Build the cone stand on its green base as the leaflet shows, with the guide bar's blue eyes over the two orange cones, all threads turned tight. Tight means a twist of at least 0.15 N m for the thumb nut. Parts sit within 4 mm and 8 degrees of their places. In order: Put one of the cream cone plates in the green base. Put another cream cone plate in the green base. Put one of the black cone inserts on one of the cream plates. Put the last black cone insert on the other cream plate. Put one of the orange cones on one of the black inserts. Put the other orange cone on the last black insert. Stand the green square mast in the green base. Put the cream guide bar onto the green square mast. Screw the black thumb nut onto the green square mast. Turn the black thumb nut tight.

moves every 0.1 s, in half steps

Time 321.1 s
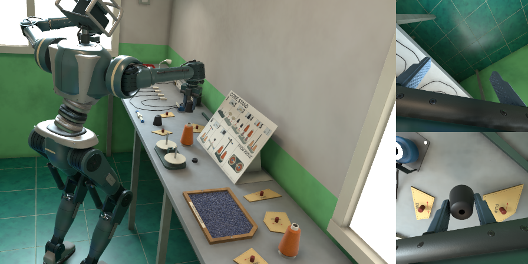C524 R514692754500600500591500459043e514617680 L366650795504600507413500549110e297613764

R473414450
R471416449
R473420450e507458451
R477428456
R480440464
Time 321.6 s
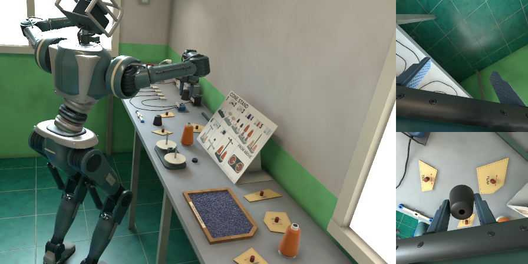C524 R506668740500600500591500459043e516607667 L366650795504600507413500549110e297613764

R487466480
R495488491
hold
hold
B498499496
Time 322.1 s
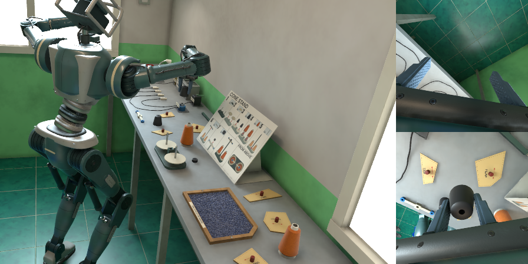C524 R505664738500600500591500459043e517605664 L367650795504600507413500549110e297613764

B492498484
B485496466
B477494449
B472492437
B469491432
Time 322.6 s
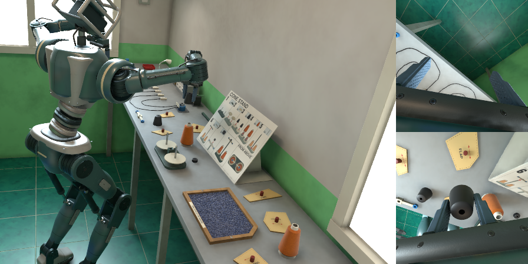C524 R512664708500600500584500445043e513605638 L385650787505600506422500563110e308613767

R500500500 B469492431
B471493437
B476494447
B483495461
B491497479
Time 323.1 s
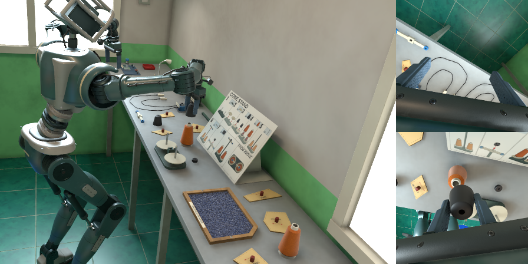C524 R514664672500600500572500431043e501606599 L403650773506600506435500576110e327613768

hold
hold
hold
hold
hold
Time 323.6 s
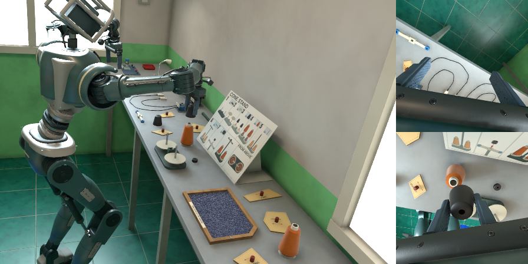C524 R514664671500600500572500430043e500606598 L404650773507600505436500576110e328613768

hold
R496502499500498500500
R479516483500486500500
R460532467499474502500
R446542457499468504500
R444542456499466504500
